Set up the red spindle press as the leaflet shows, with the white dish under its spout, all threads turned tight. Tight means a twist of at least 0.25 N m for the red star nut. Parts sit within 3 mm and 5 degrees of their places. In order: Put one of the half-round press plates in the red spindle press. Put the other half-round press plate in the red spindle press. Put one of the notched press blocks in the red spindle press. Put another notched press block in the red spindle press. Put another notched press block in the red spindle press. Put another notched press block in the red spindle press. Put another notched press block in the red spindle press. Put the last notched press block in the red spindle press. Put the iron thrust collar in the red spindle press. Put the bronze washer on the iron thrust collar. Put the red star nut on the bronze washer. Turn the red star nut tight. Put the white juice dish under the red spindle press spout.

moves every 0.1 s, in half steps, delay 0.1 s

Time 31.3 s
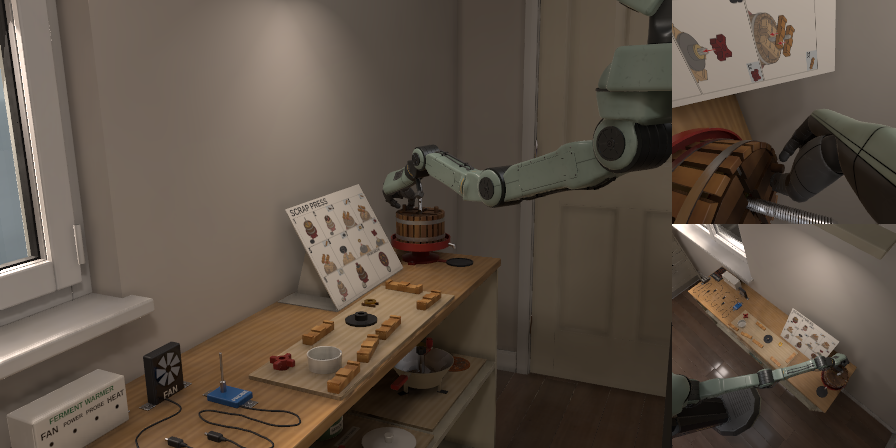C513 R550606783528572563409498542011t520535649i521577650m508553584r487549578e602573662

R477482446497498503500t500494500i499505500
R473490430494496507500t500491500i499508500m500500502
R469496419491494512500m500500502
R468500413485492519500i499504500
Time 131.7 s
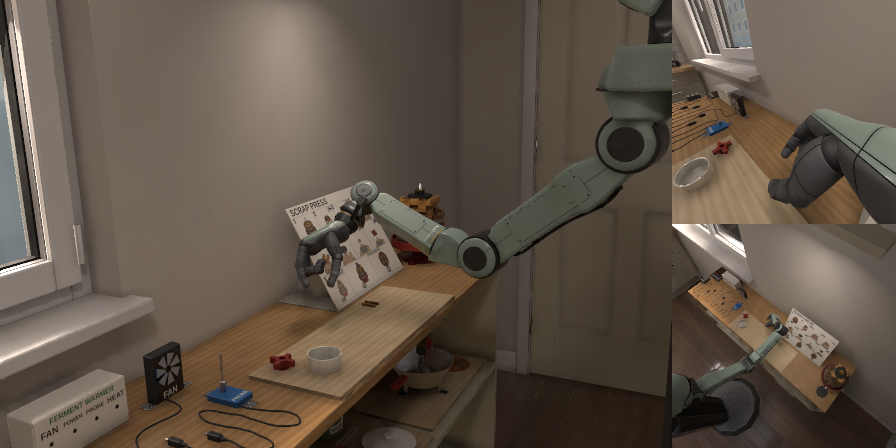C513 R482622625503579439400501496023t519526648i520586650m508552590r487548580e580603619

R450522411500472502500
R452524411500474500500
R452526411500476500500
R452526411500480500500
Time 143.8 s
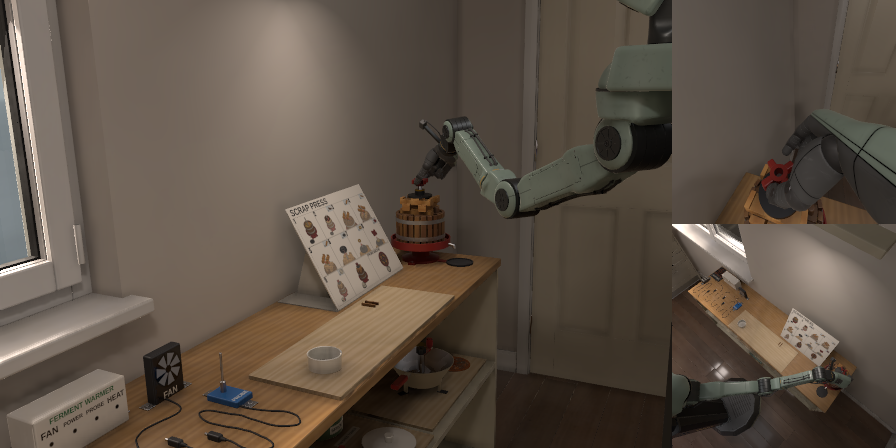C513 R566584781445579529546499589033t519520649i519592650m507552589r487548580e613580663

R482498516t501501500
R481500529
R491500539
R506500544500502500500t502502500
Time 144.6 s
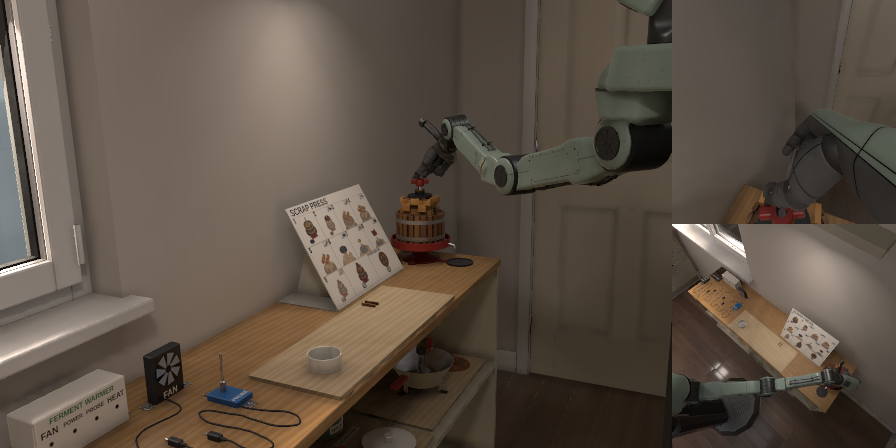C513 R570584792445579529547500588032t524521649i519592650m507552589r487548580e615568669

R539506466t495503500
R519506453t494501500
R495506450t494498500
R473504455t495496500
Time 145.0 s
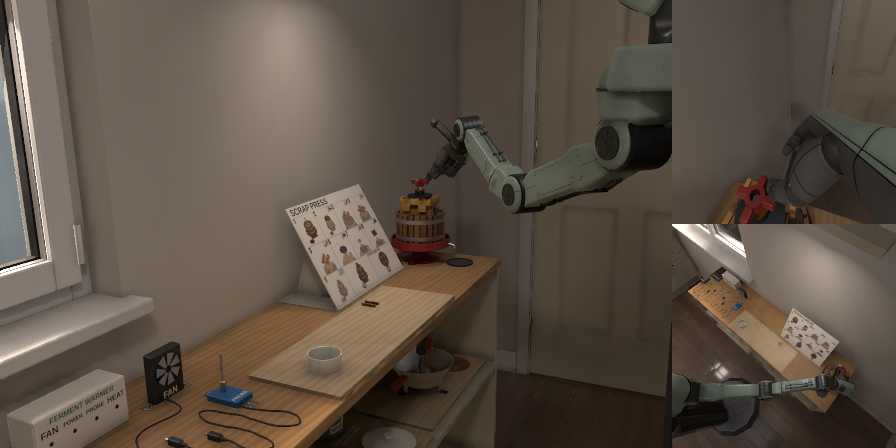C513 R575584784446578530547499588027t519526649i519592650m507552589r487548580e617581664

R457502472t497495500
R449502490t499494500
R450502511t502493500
R460502530
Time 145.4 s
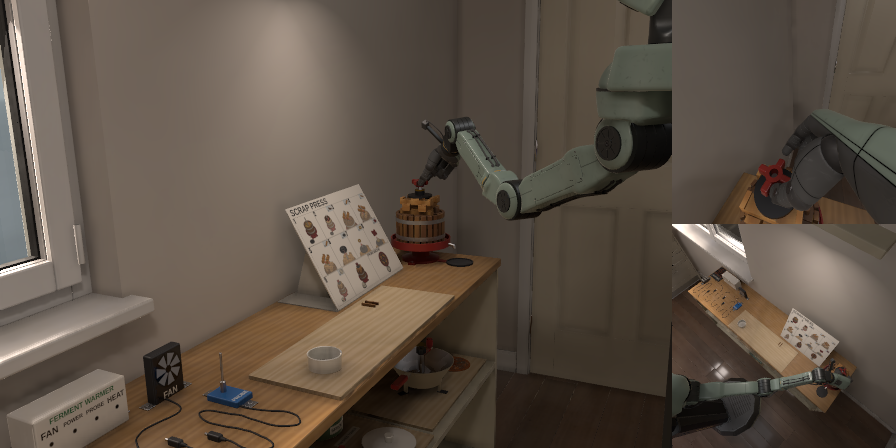C513 R565585781446579529547500588033t514520648i519592650m507552589r487548580e612579663

R482502543t505497500
R502500548t505500501
R524500540t505503501
R540500530t503505500
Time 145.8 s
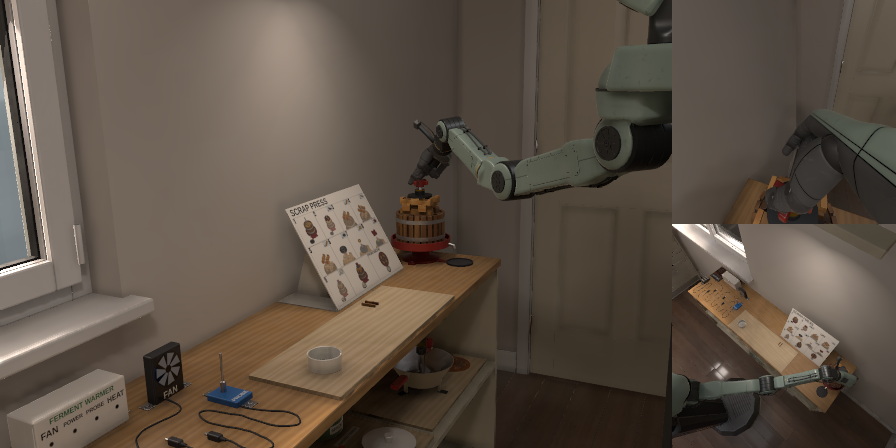C513 R563585790446579529546500589039t519514649i519592650m507552589r487548580e611570667

R551500510t500507500
R554502490t496507499
R544506469t494505499
R527506455t493503499
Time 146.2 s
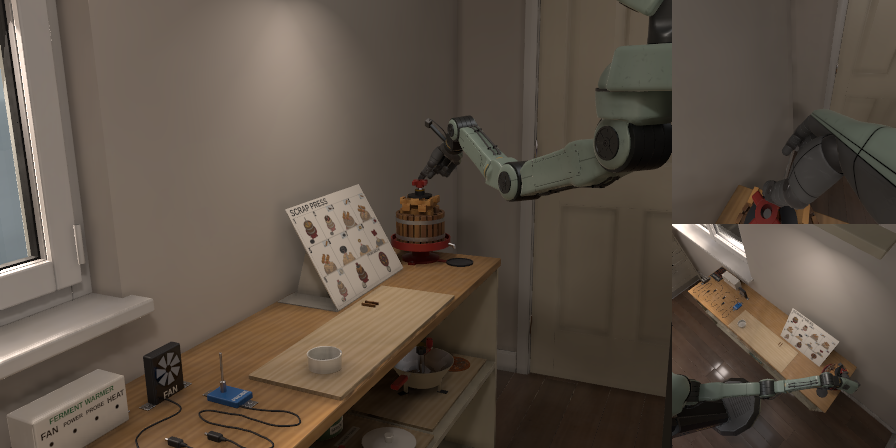C513 R574585789445578530547500588030t524523648i519592650m507552589r487548580e617574667

R501506449t493500500
R478506452t494497500
R460504466
R450502485t499494501
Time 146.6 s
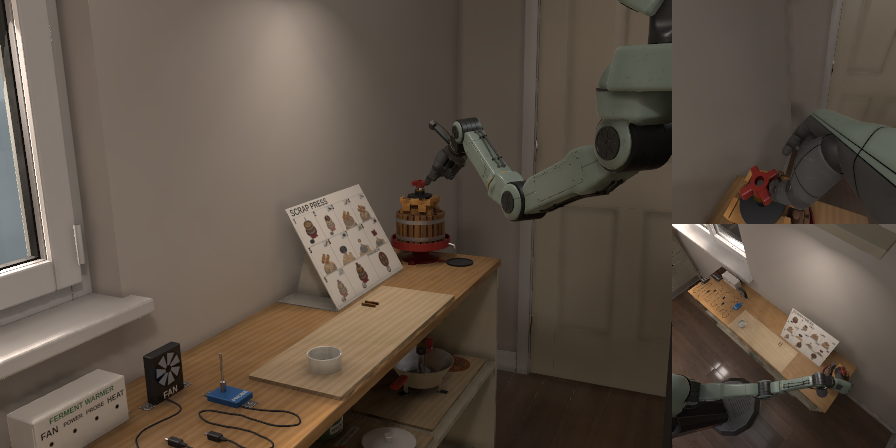C513 R573586781446579530547499588027t516526648i519592650m507552589r487548580e617582663

R449502507t501493501
R455502525t503495501
R477502540t505497501
R497500549
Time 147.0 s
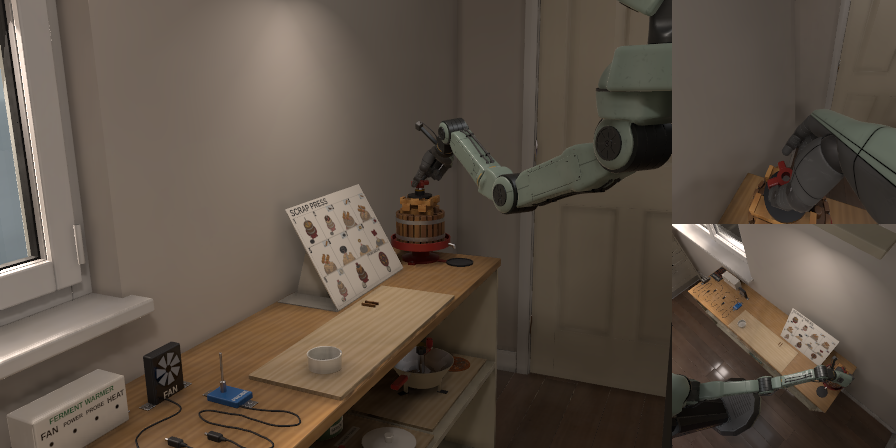C513 R563586784446579529547500588035t515518649i519592650m507552589r487548580e612578664

R521500544t505502500
R538500533t503504500
R550500515t501506499
R555502494t497506499
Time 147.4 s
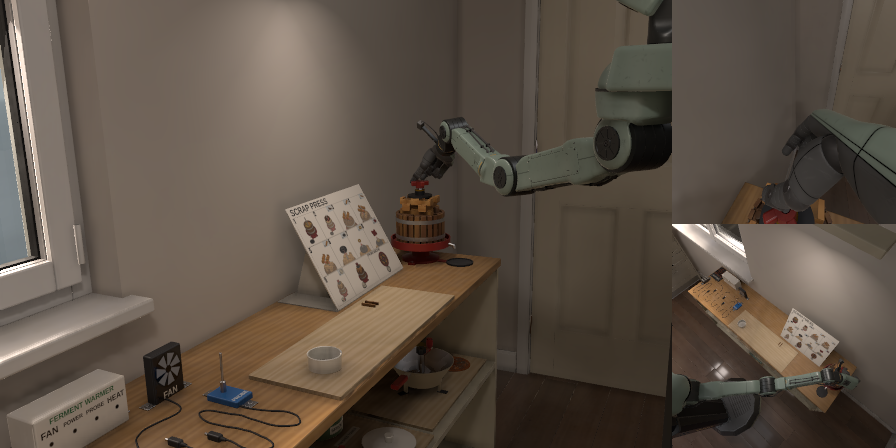C513 R567586792445579529547500588037t524516649i519592650m507552589r487548580e613567668

R547504474t495505499
R530506458t493503500
R505506450t493500500
R485506449t494498500
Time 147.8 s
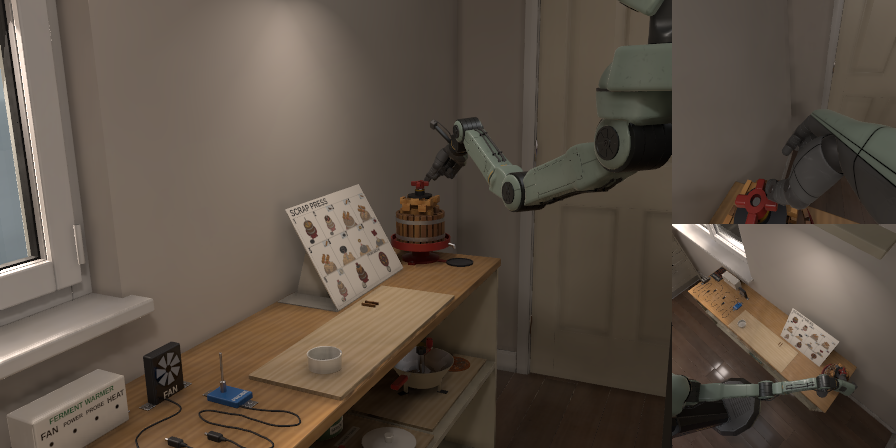C513 R575586786446578530547500588028t522525648i519592650m507552589r487548580e618577666

R466504461t496496500
R451504479t498494501
R448502503t501493501
R454502522
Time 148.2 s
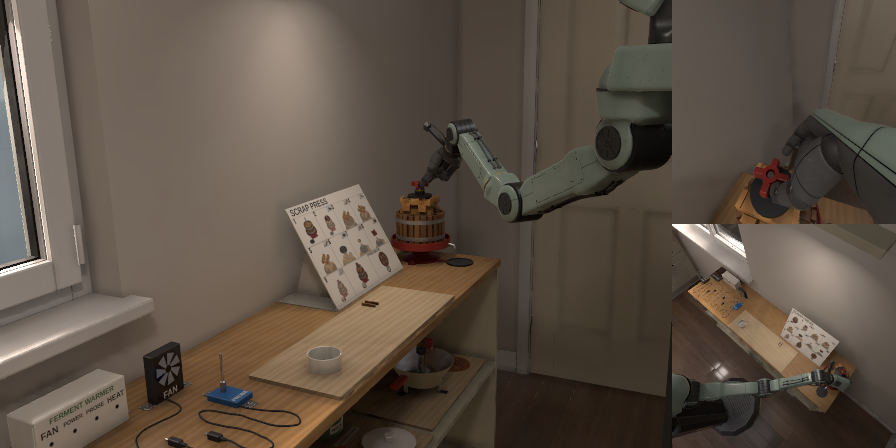C513 R568586780446579529547500588031t515522648i519592650m507552589r487548580e614583662

R473500539t504497500
R492502545t505499500
R515500544t505501500
R533500536t504504500
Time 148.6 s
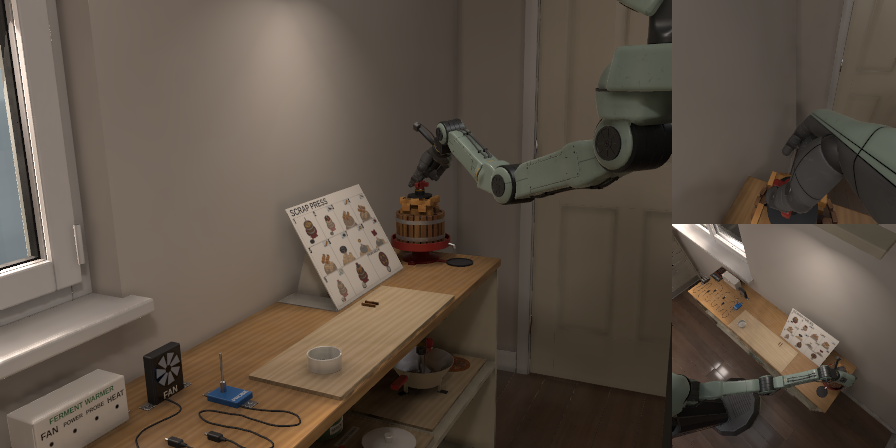C513 R563587788446579529546500589038t518515649i519592650m507552589r487548580e611572666

R547500519t501506500
R555502500t498507500
R550504479t494505500
R536506461t493503500
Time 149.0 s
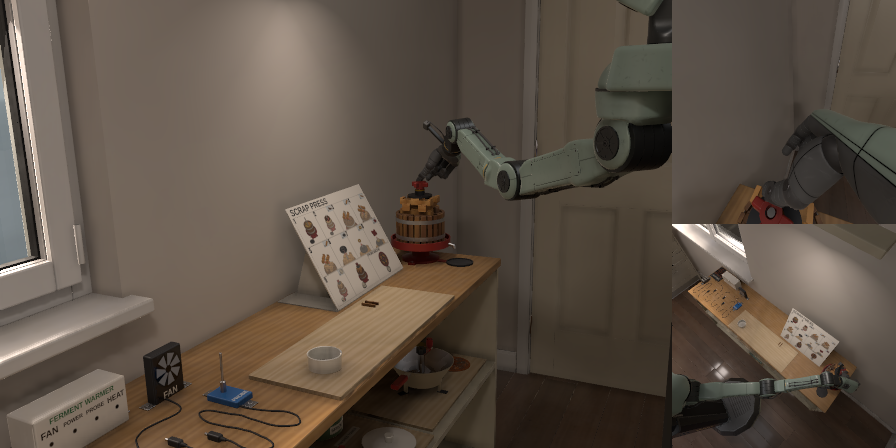C513 R572586791446579529547500588032t525521649i519592650m507552589r487548580e615570668

R511506451t493501499
R491506451t494498499
R474504461t495496500
R467502474t497494500
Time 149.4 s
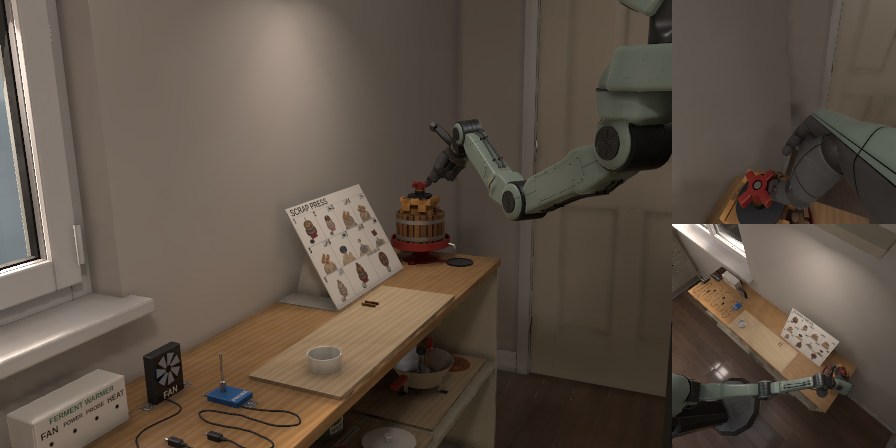C513 R574587782446579530547499588027t518526648i519592650m507552589r487548580e617582664

R470500489t500494501
R476502497t502494501
R485500501t503495501
Rt504497500
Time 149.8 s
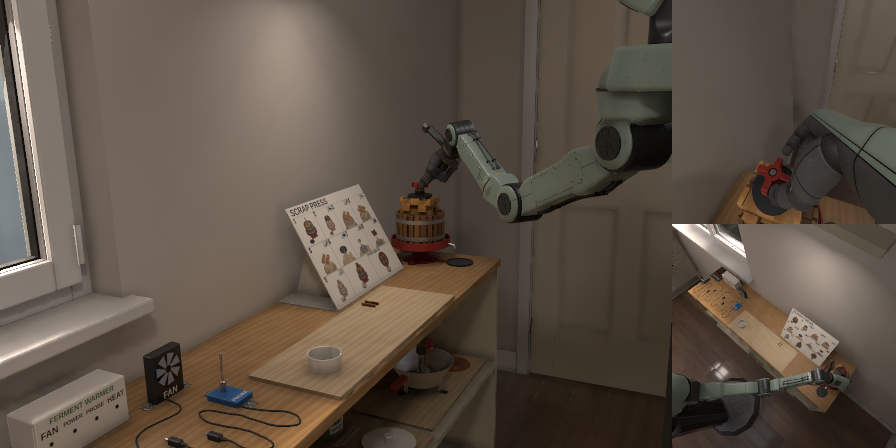C513 R568587780446579529547500588033t515520649i519592650m507552589r487548580e614583662

Rt504498500
Rt505499500
R498500500t505500500
R496500501t504501501
